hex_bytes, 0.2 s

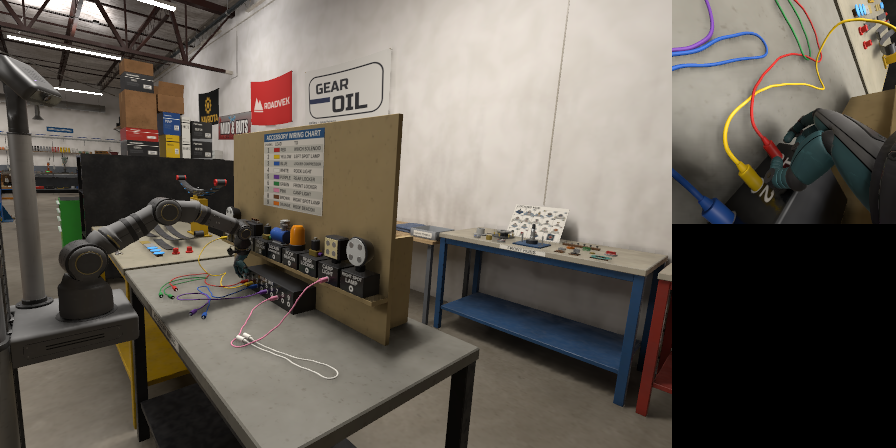R -366 457 1430, 38 92 -11, -62 34 71, 14, tips 14 20 91, 14 58 91, 5 37 61. Base. Camera 1383, 1 15 99, 100 -4 0

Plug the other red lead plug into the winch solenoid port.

8F87966247FB81D833D298008008008008008007FF7F27FB800800800
